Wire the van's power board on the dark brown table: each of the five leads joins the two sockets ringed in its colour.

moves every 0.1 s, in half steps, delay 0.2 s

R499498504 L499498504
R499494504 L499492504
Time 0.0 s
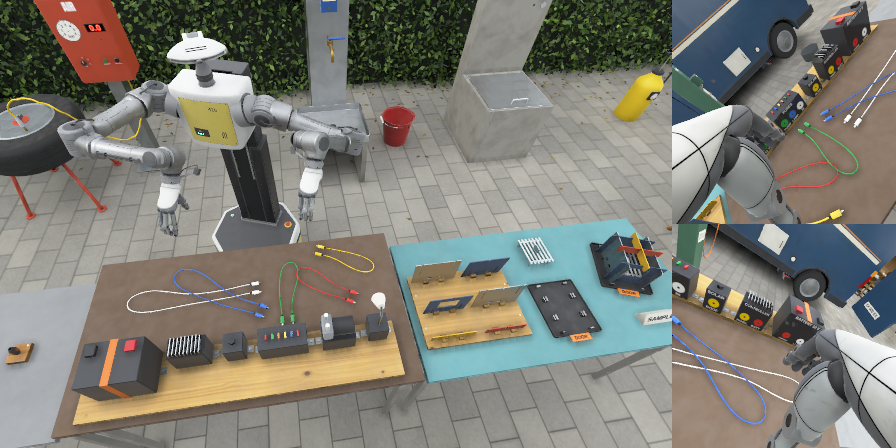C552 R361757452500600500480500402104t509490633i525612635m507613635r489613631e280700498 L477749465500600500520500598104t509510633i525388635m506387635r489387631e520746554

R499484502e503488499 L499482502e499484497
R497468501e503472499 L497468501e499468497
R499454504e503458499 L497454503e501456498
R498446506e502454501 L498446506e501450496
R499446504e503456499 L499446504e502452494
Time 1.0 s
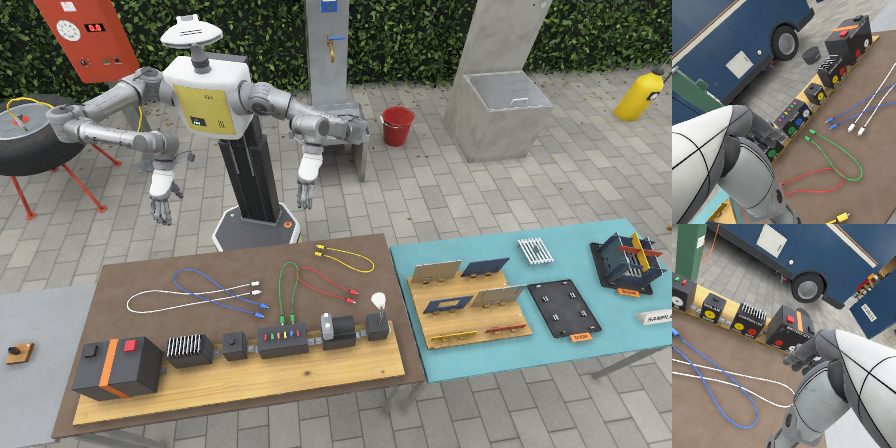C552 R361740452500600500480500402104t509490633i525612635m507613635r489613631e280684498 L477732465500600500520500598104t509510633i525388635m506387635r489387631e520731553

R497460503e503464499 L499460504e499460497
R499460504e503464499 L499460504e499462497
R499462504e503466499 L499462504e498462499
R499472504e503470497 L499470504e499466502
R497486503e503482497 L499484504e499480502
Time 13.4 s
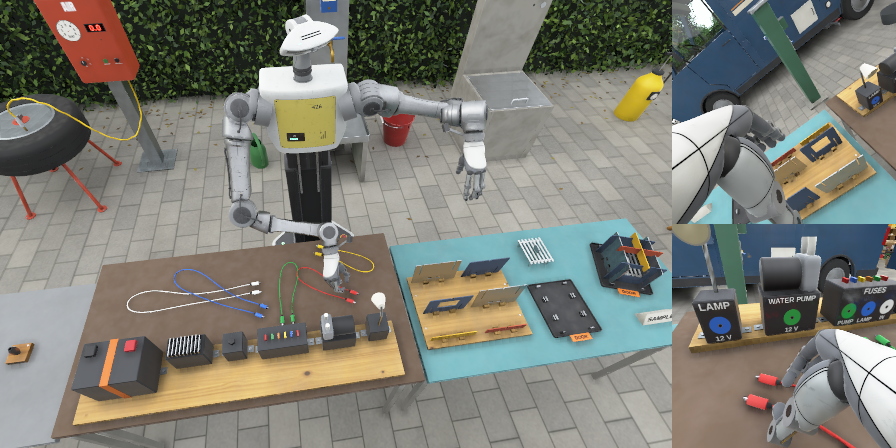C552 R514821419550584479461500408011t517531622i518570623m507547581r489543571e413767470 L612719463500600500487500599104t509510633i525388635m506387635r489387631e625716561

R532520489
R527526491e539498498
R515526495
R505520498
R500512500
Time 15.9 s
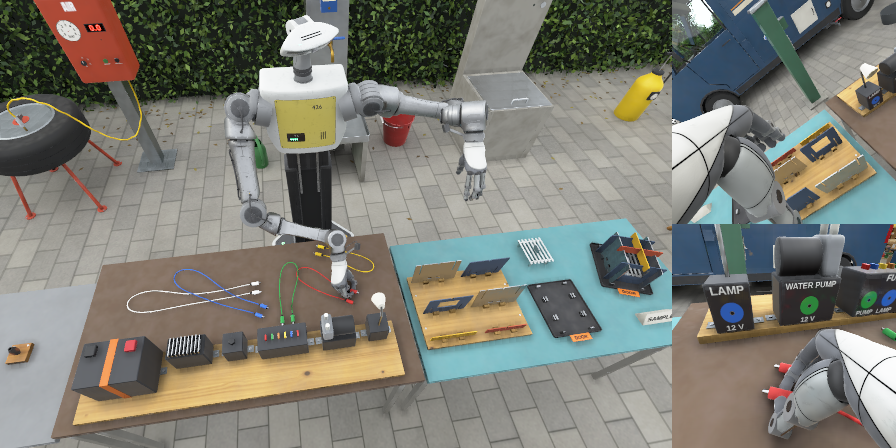C552 R521827415550584479461500408000t518538621i519561622m507547577r489543568e422767471 L612719463500600500487500599104t509510633i525388635m506387635r489387631e625716561

R425432483501516498500t502520492i504481489m500500497r500501497e443488487
R416436479503516499500t502523490i504478487m500500497r500501497e440488490
R406452477502518501500t503526488i506476484m500500497r500501497e435490497
R398470477502520501500t503529486i506474482m500500497r500501497e435494503
R392486474501522498500t504530485i506473481m500501498r500501498e432494511
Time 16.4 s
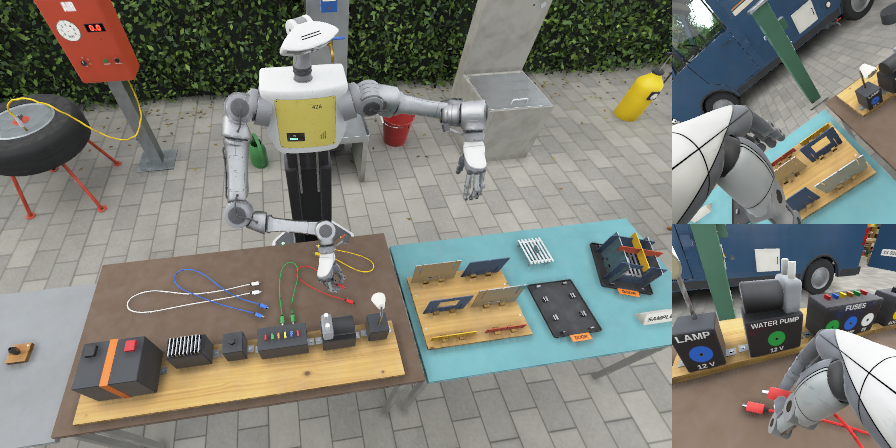C552 R506810412548584475452501412000t518538621i519561623m507547572r489545563e408764466 L612719463500600500487500599104t509510633i525388635m506387635r489387631e625716561

R388496473501524498500t503530485m500501498r500501499e433494513
R388500475502524501500t503528486i506474482r500501499e436492517
R388498475502522501500t502525488i505477485m500501499e438492517
R388498473503522499500t502526488i505476485e438488517
R388498473501522498500t502521491i504480489m500501499e442486517
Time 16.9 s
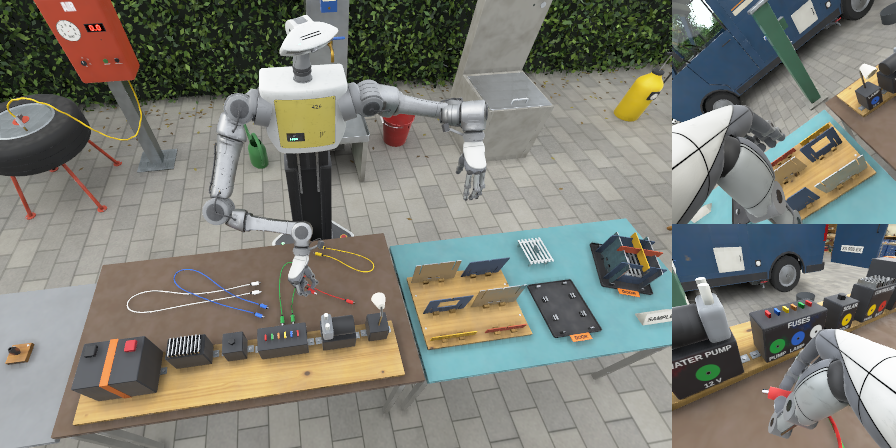C552 R477806404543584467435503424000t518538621i519561623m507548568r489546560e389762469 L612719463500600500487500599104t509510633i525388635m506387635r489387631e625716561

R388500475500524500500t501516494i503485492m500501498r500501499e444484518
R390500476502524501500t501513495i502487494m500501499e449484517
R390498474503522499500t501514495e451482518
R390496474501522498500t501514495i503487493m500500501r500500501e451480516
R388498475500522500500t501514495e454478515
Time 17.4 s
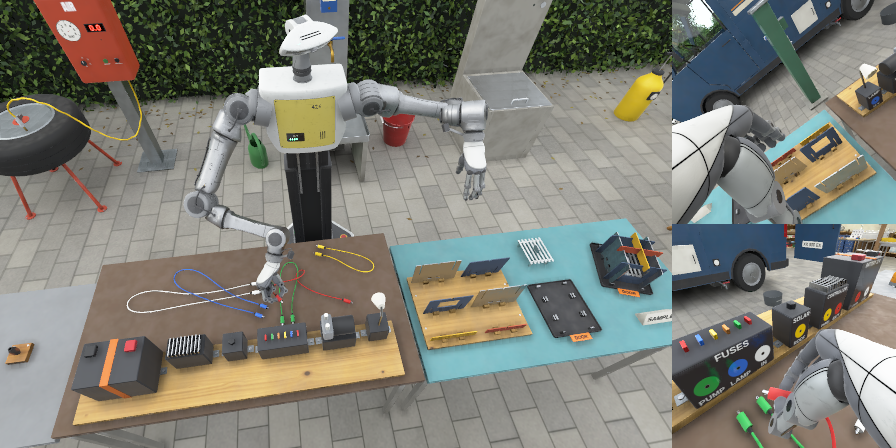C552 R447806396536584460421505439001t518538622i519561623m507549566r489547559e373758474 L612719463500600500487500599104t509510633i525388635m506387635r489387631e625716561

R388498473501522498500t501514494r500499501e458480514
R390498474501522498500t501514495e463480514
R388500475503524499500t501514495e467480513
R388498473503524499500t501514495e470478510
R390498474500522500500t502516494i501485492e472478507
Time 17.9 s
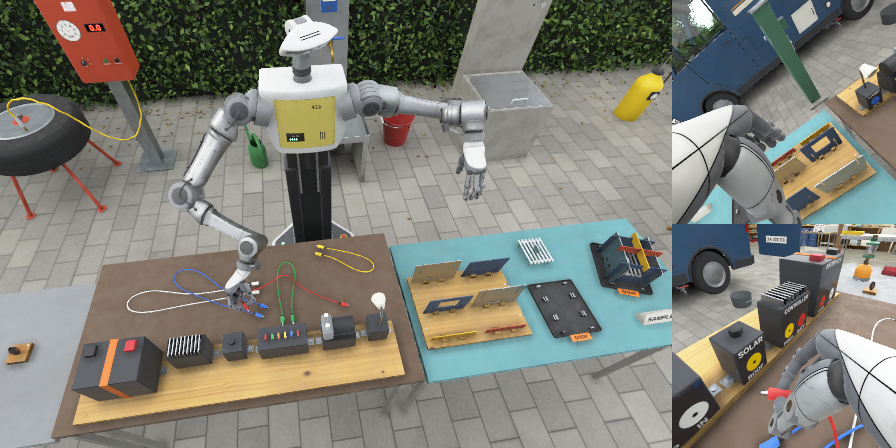C552 R417806388529584455410507456001t518538622i521561623m507549567r489547560e360752479 L612719463500600500487500599104t509510633i525388635m506387635r489387631e625716561

R390498476500522500500t502515494e474478505
R390500476501522498500t502514494i498487492e480480503
R396506476501522498500t502516493i494487492e487486501
R406518477500520500500t503519491i496483490e497494497
R425530478500516500500t504522490i504480488e507502494
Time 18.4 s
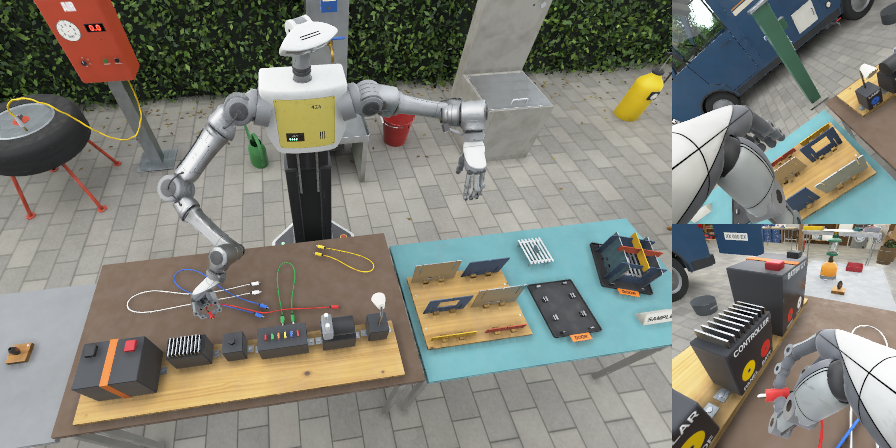C552 R388806380520585451403509476000t518538622i526560623m507549567r489546560e352746482 L612719463500600500487500599104t509510633i525388635m506387635r489387631e625716561

R442534478500512500500t504525488i505478486e515508489
R464528476500508500500t505528486i505475483e522510482
R485516473t505530484i507473481e524506477
R497506480500502500500t505530484
R501502485t505530484
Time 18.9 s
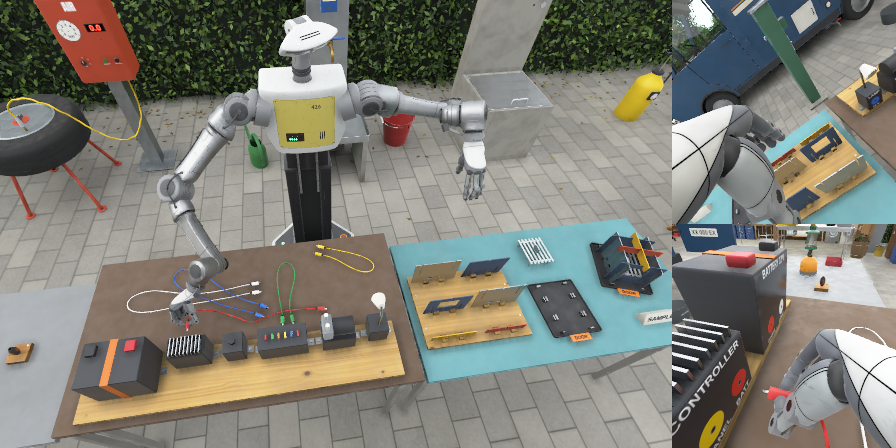C552 R369813373515585449401510489000t518538622i519561623m507549567r489546560e353746480 L612719463500600500487500599104t509510633i525388635m506387635r489387631e625716561

Rt505528485i506475483
R500498500t504523489i505479487m500500499r500501499
Rt503518492i503484491m500500498r500501498
Rt502513495i502488494m500500499r500501499
hold
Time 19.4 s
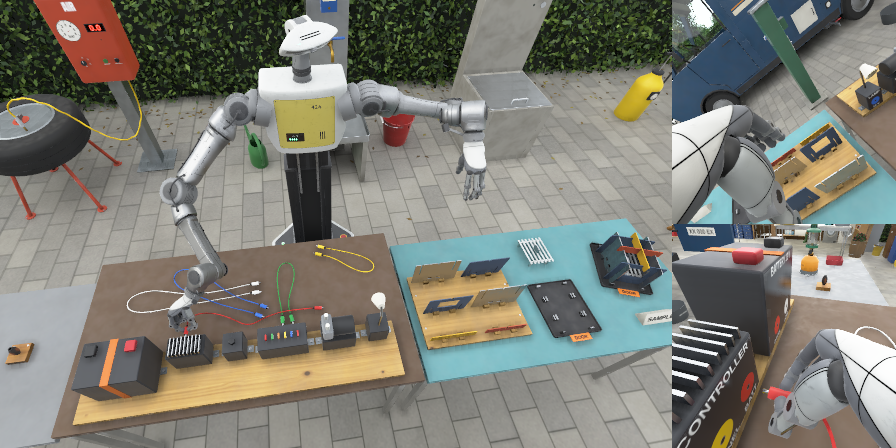C552 R368814369514585449401510490000t518538622i519561623m507549567r489547560e356747477 L612719463500600500487500599104t509510633i525388635m506387635r489387631e625716561

R497502497m500500501r500500501
R496506492
R498510489
R497510490
R498504495
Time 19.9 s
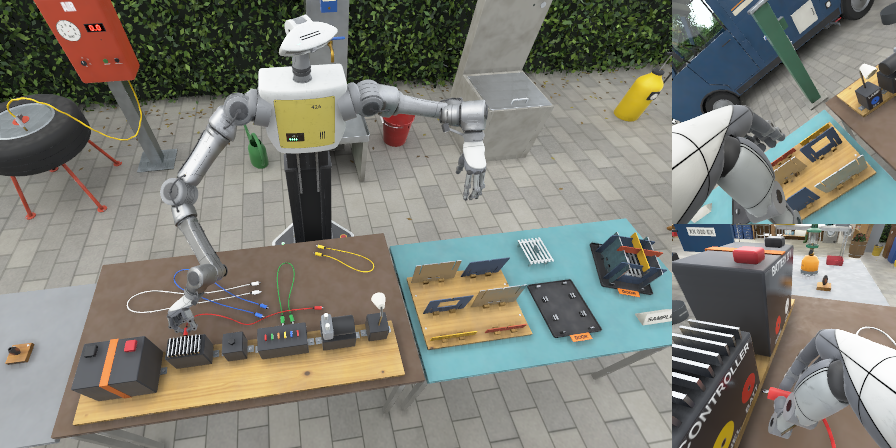C552 R368815368514585449401510490001t518538622i519561623m507549566r489547559e357747477 L612719463500600500487500599104t509510633i525388635m506387635r489387631e625716561

hold
hold
hold
R497498497
R498500493
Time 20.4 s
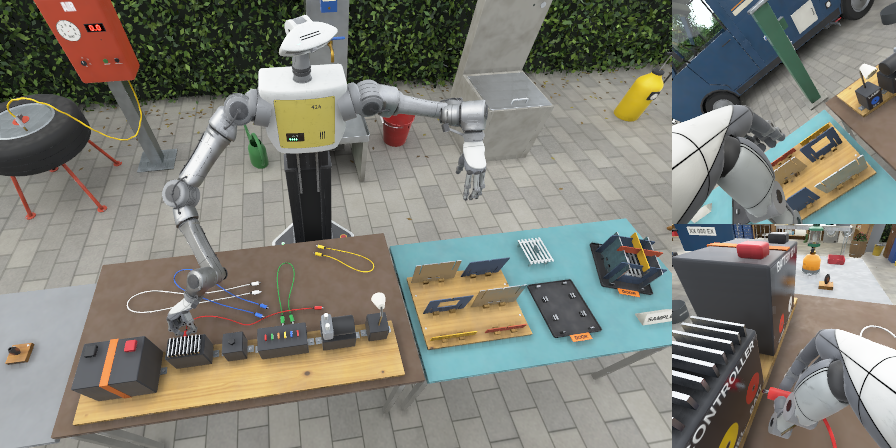C552 R368817367514585449401510490001t518538622i519561623m507549567r489547560e358748475 L612719463500600500487500599104t509510633i525388635m506387635r489387631e625716561

R498500493
R498500493
R501498492
R503496493
R500496494
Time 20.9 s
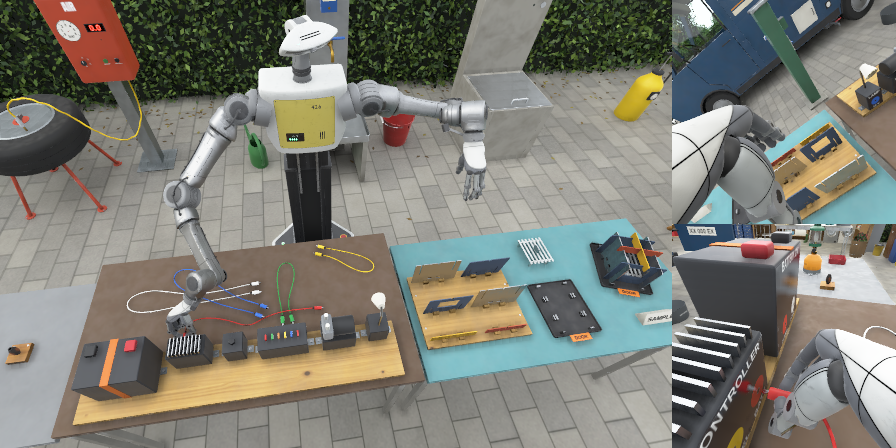C552 R368817364514585449401510490001t518538622i519561623m507549567r489547560e360748474 L612719463500600500487500599104t509510633i525388635m506387635r489387631e625716561

R500498494
Rt503515493i503486492m500499501
Rt503519492i504483490
R499498497t503522490i504480488
Rt504525489i505477486
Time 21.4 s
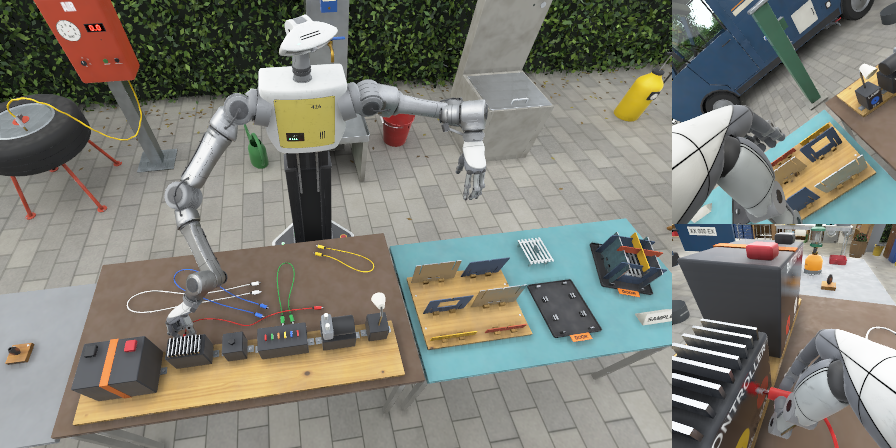C552 R368817363514585449401510490001t518538621i519561623m507549567r489547560e361748473 L612719463500600500487500599104t509510633i525388635m506387635r489387631e625716561

Rt504527486i506475483
Rt504530484i506473481
Rt505530484
R500498494t504530484
R500498487t504530484
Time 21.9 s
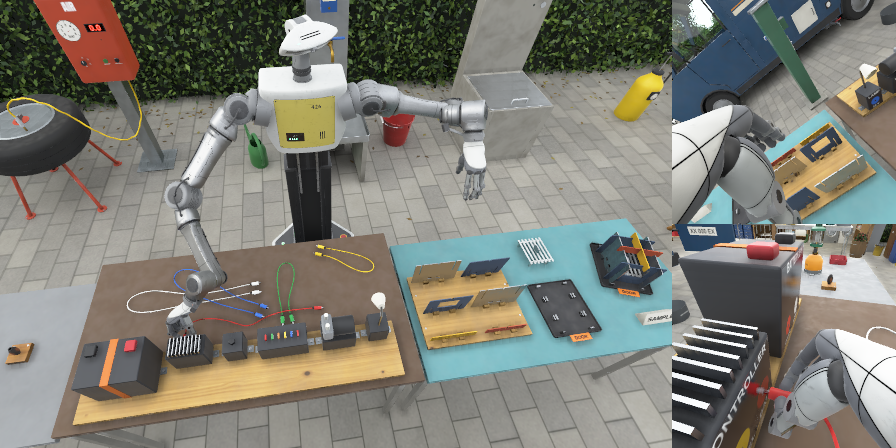C552 R368817363514585449401510490000t518538621i519561623m507548567r489547560e361748473 L612719463500600500487500599104t509510633i525388635m506387635r489387631e625716561

R501498481t505530484
R501498479t505530484
Rt505531484i506474482
Rt503530485i506473481r500499500
Rt503530485
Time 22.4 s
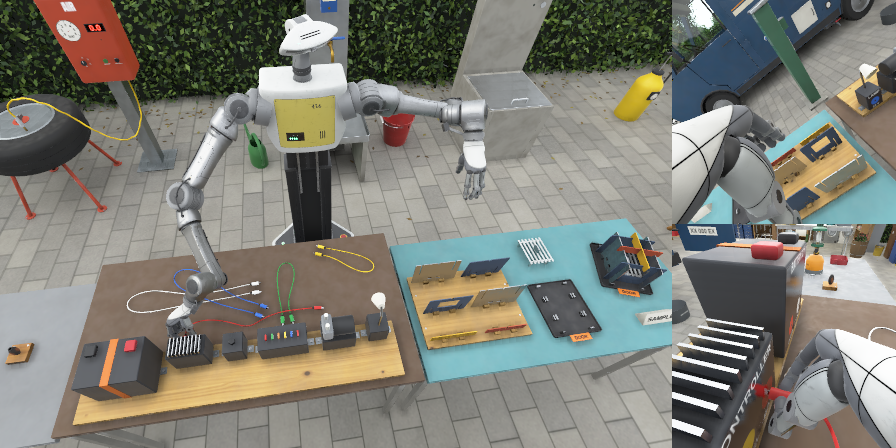C552 R369817361514585449401510490000t518538622i519560622m507548567r489547560e363748471 L612719464500600500487500599104t509510633i525388635m506387635r489387631e625716561

Rt503530485
Rt503530485
Rt502523489i504479486
R500498494t501508497i502492496
R500498496t500499500i499500500
R500500500i499500500
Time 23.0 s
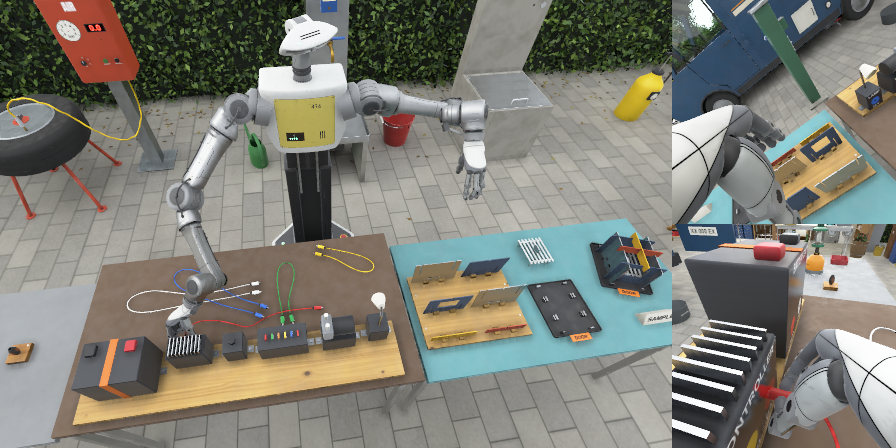C552 R369817361514585449401510490000t518538621i520560622m507548567r489546560e363748471 L612719463500600500487500599104t509510633i525388635m506387635r489387631e625716561

R500500506i500501500
R499498508t500499500
R498492510t500497500i500502500
R498480516t499494500i499507500m500499504r500499503e483488506
R500468523500498500500i498509500m500499506r500499505
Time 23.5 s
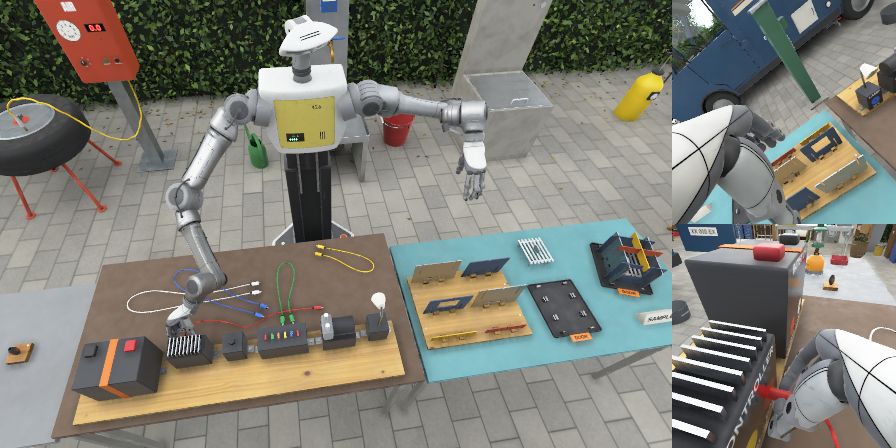C552 R369816361514585449401510490004t517536622i520563623m507548568r489546560e362748471 L612719463500600500487500599104t509510633i525388635m506387635r489387631e625716561

R514460531499492502500t500498501i499506501m500500506r500499506
R536458535499484502500i499501501m500500507r500499506
R563468532499474502500m500500506r500499505
R585484530497464501500m500500505r500499505e482494513
R596494528497460501500
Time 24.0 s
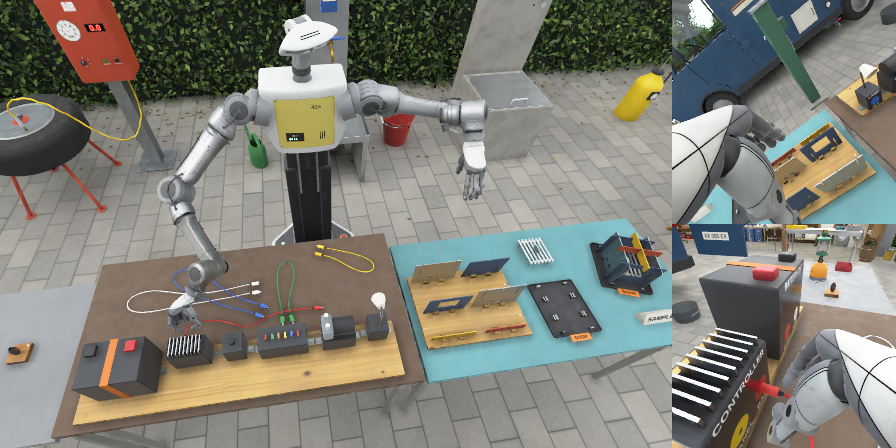C552 R374807369517585450402509482012t516531622i518571624m507547576r489545567e355745476 L612719463500600500487500599104t509510633i525388635m506387635r489387631e625716561

R598498528500460500500r500499502
R602500530500458500500e501504503
R602498530497458501500e503502499
R603498528497458501500e507502494
R603500528497458501500e512504492
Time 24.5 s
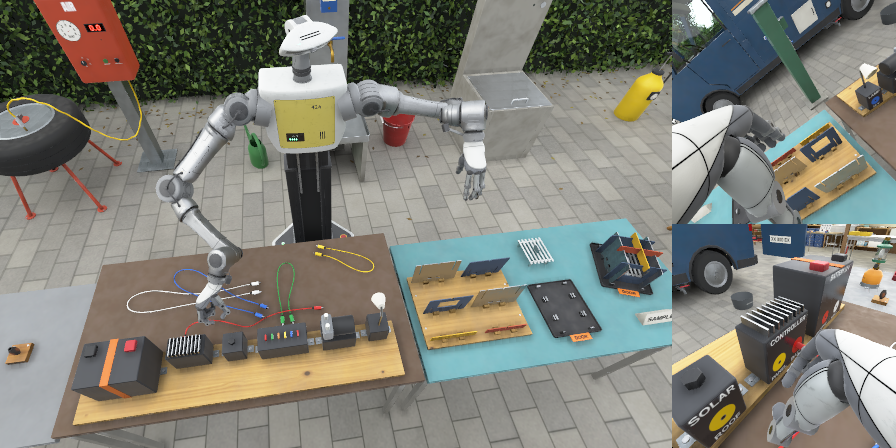C552 R401806377532585458415507448011t516531622i518570624m507547580r489543572e352745479 L612719463500600500487500599104t509510633i525388635m506387635r489387631e625716561

R603500528498458499500e512504490
R601498527498458499500e516504487
R601498527498458499500e517504483
R601498527496458499500e520504480
R603498528496456499500e524504477
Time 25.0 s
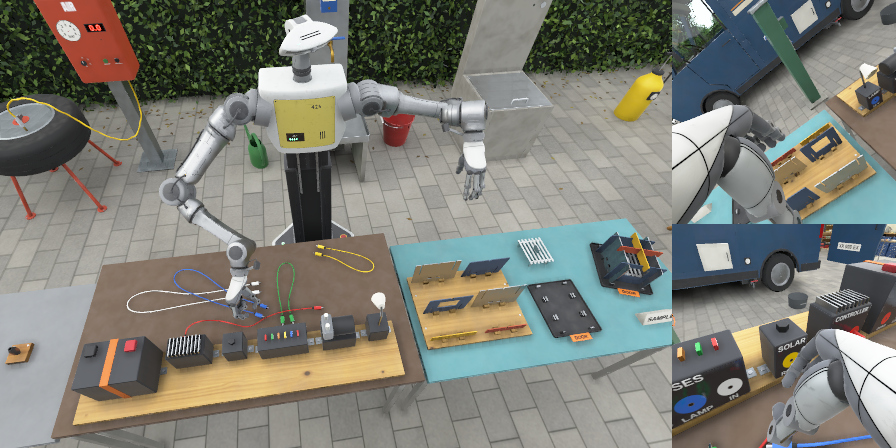C552 R429806385545585471441504420011t516531622i518570624m507547580r489543572e355746477 L612719463500600500487500599104t509510633i525388635m506387635r489387631e625716561

R603500528497456501500e530502473
R599508527498460499500e534504472
R592516524498464499500e538508474
R580530521498468499500e542516479
R568542517498472499500e542520486
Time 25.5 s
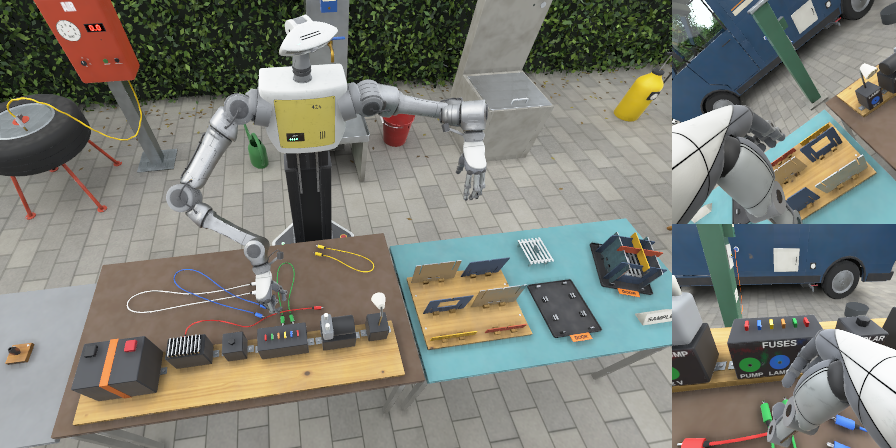C552 R457808393552584488475502403011t516531622i518570624m507547580r489543572e363747471 L612719463500600500487500599104t509510633i525388635m506387635r489387631e625716561

R560548516499474497500e543522488
R554546516498476499500e541522492
R538534512498484499500e534516494
R522522508498490499500
R509510504
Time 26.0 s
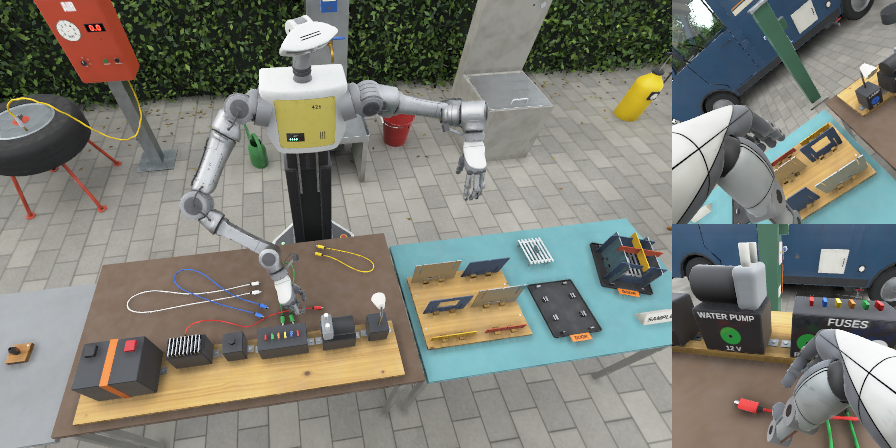C552 R475819398554584500500500400011t516531622i518570624m507547580r489543572e374752467 L612719463500600500487500599104t509510633i525388635m506387635r489387631e625716561

hold
hold
hold
R506502500
R516508502
R527516502
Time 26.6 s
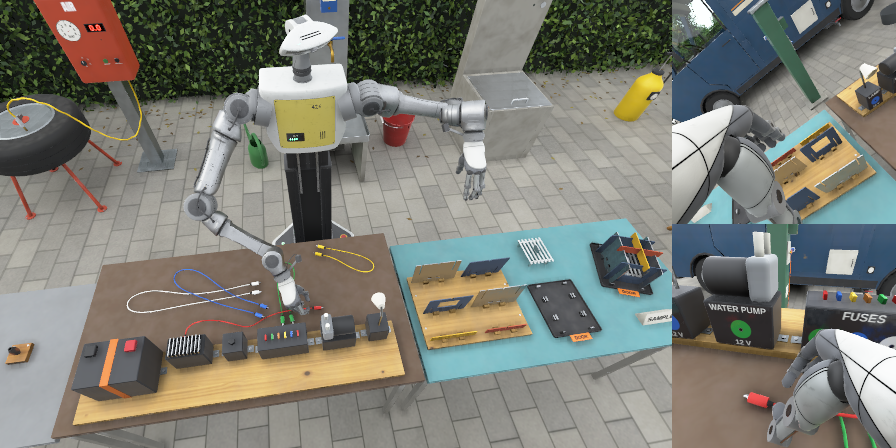C552 R477821398554584501503499400011t516531622i518570624m507547580r489543572e377754467 L612719463500600500487500599104t509510633i525388635m506387635r489387631e625716561

R533524502
R527526502500502500500
R515524501
R506518502
R499512502
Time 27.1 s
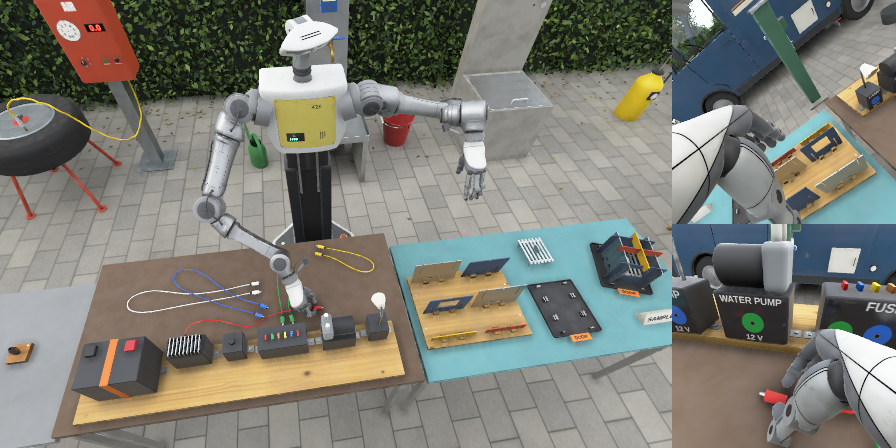C552 R484826398554584501503500400011t516531622i518570624m507547580r489543572e384759468 L612719463500600500487500599104t509510633i525388635m506387635r489387631e625716561

R497506501
hold
hold
Ri500501500
Rt500501500i500498500
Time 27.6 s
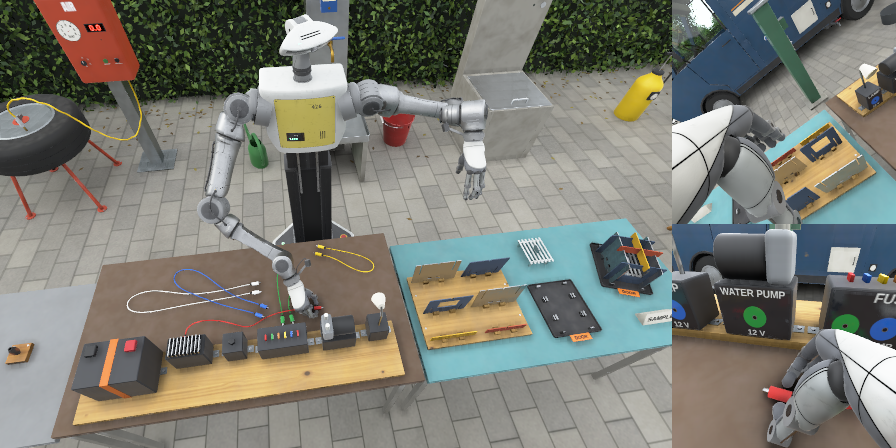C552 R485829398554584501502499400011t517531622i518570624m507547580r489543572e387761469 L612719463500600500487500599104t509510633i525388635m506387635r489387631e625716561

Rt501504500i501495500
hold
Rt500504500i500495500
Rt500503501i500496501
Rt500503501i500496501
Rt500499500i500499500
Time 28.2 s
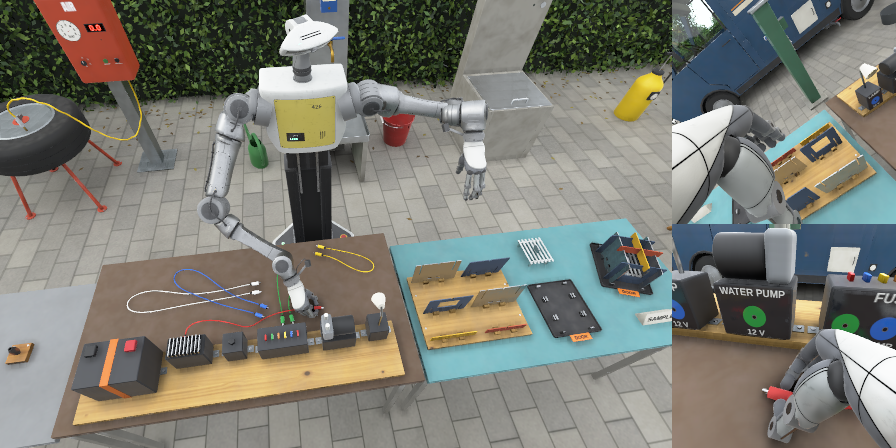C552 R485829398554584501502499400004t517535622i519564623m507547580r489543572e387761469 L612719463500600500487500599104t509510633i525388635m506387635r489387631e625716561

Rt501511496i502489494m500500499r500500498
Rt502523490i504478486m500500496r500500497
Rt504531485i507472480r500500497
Rt503529486i506473481m500500497r500500497
Rt503530486i505473481m500500497r500500497
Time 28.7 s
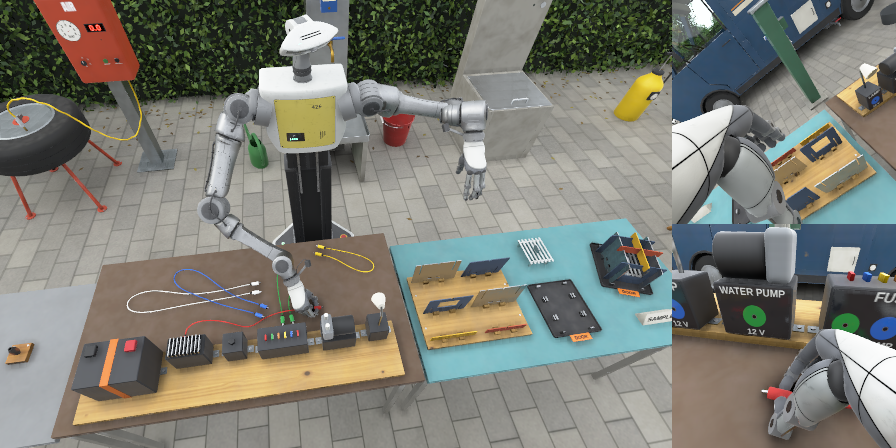C552 R485830398554584501502500400000t518538621i520561623m507547577r489543569e387761469 L612719463500600500487500599104t509510633i525388635m506387635r489387631e625716561

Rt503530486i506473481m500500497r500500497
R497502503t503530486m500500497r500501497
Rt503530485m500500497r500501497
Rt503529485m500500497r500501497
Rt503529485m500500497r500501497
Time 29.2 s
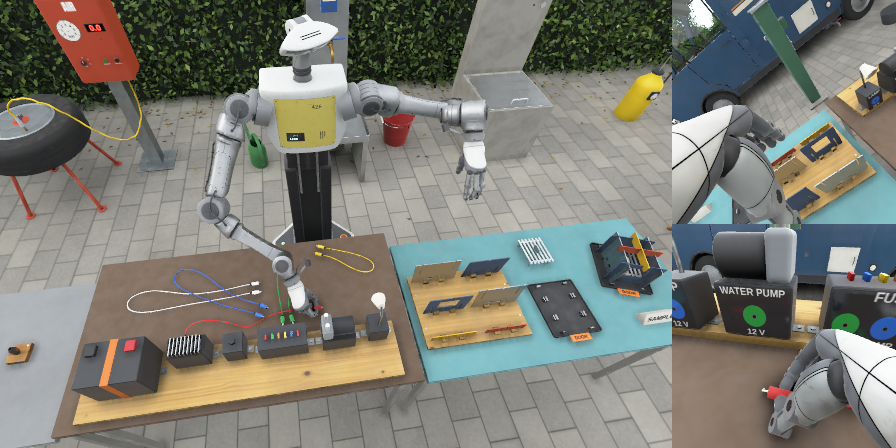C552 R485829398554584501502499400000t518539621i519561623m507548573r489544565e387761469 L612719463500600500487500599104t509510633i525388635m506387635r489387631e625716561

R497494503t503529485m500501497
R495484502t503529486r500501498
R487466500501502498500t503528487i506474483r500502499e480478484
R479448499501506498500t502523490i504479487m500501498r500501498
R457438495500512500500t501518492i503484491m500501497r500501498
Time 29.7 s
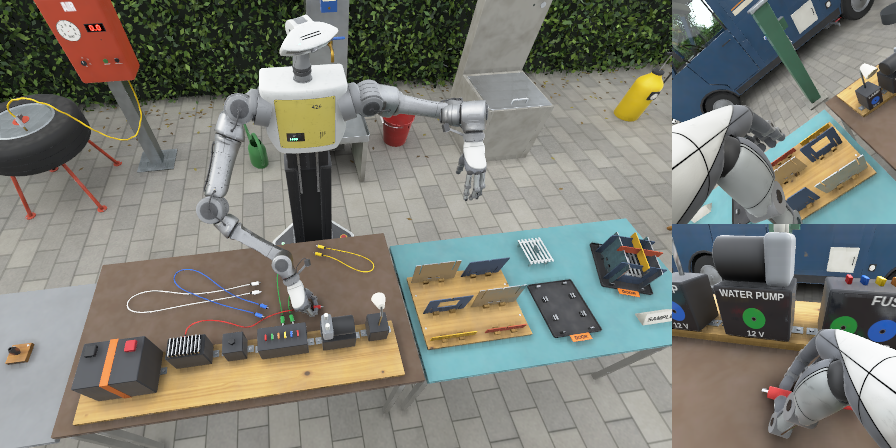C552 R485828398554584501502500400000t518539621i519561623m507549568r489546561e386760469 L612719463500600500487500599104t509510633i525388635m506387635r489387631e625716561

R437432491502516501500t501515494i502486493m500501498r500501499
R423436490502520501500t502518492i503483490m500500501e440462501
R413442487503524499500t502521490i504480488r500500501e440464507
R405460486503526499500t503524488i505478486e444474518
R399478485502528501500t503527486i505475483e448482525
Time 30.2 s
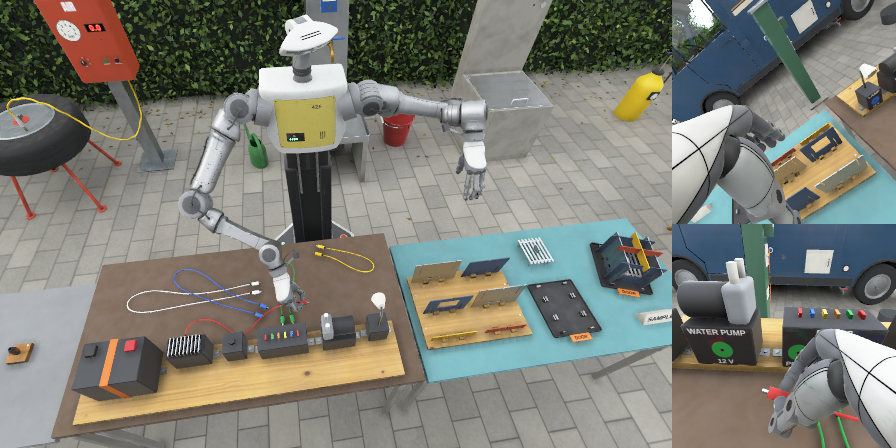C552 R472813396554584495490500401001t518538622i519561623m507550566r489547559e373752467 L612719463500600500487500599104t509510633i525388635m506387635r489387631e625716561

R392492485502530501500t504530484i506473481e453486529
R389496482503530499500t504530484e456488533
R391498483503530499500t504530484e460488532
R390500484502530501500t504528485i506475483e463488529
R393500483500530500500t503525487i505477485e467486526
